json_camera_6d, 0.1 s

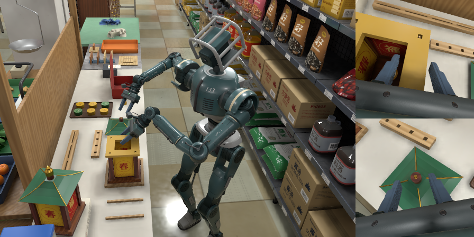R -333 -50 1941, -44 90 -5, -79 -36 49, 52. L -278 101 1594, -74 61 29, -12 -55 83, 58. Base. Camera 1154, 4 -84 -55
{"right": {"position": [-0.333, -0.050, 1.941], "rotation": [-0.428, -0.252, -0.868, -0.791, -0.360, 0.495], "gripper": 0.052}, "left": {"position": [-0.278, 0.101, 1.594], "rotation": [-0.665, -0.573, -0.480, -0.124, -0.549, 0.827], "gripper": 0.058}, "base": [0.000, 0.000, 0.000]}

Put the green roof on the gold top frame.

{"right": {"position": [-0.333, -0.050, 1.941], "rotation": [-0.428, -0.252, -0.868, -0.791, -0.360, 0.495], "gripper": 0.052}, "left": {"position": [-0.275, 0.098, 1.591], "rotation": [-0.664, -0.573, -0.480, -0.124, -0.548, 0.827], "gripper": 0.058}, "base": [0.000, 0.000, 0.000]}
